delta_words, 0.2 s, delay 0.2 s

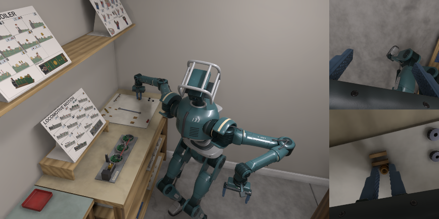R -210 1079 1880, 0 100 0, 97 0 -23, 19. L 407 1074 809, 0 100 0, -94 0 34, 110. Base. Camera 1107, 1 54 84, 100 -2 0

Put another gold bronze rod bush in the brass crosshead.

R right 0 close 19
